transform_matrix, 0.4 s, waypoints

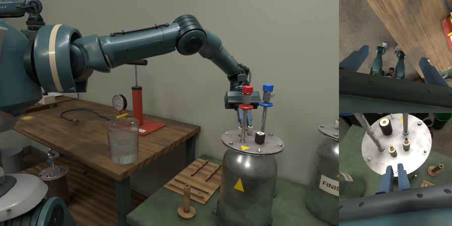R 97 -732 981, -69 9 -72, 12 99 1, 11. L 483 28 1175, 0 0 -100, 0 -100 0, 110. Base. Camera -553 -408 1231, 95 -11 -29, -11 -99 0
right matrix: -0.715 0.116 -0.689 0.097 0.077 0.993 0.087 -0.732 0.694 0.009 -0.720 0.981; gripper: 0.011
left matrix: 1.000 0.000 0.001 0.483 0.000 -1.000 -0.001 0.028 0.001 0.001 -1.000 1.175; gripper: 0.110
base: 0.000 0.000 0.000

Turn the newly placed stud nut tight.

right matrix: -0.708 0.194 -0.679 0.097 0.139 0.981 0.135 -0.734 0.693 0.001 -0.721 0.979; gripper: 0.000
left matrix: 1.000 0.000 0.000 0.484 0.000 -1.000 0.000 0.027 0.000 0.000 -1.000 1.175
